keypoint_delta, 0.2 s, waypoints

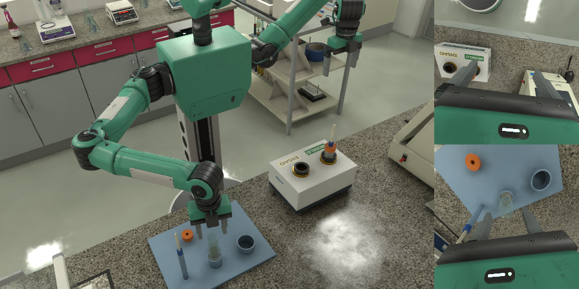R -70 814 597, 0 100 1, 98 0 21, 58. L 393 612 1122, 0 100 0, 90 0 43, 110. Base. Camera 981, -4 64 77, 100 7 0

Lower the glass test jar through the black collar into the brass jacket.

R499502499499500499499500499 L500500500 B500500500
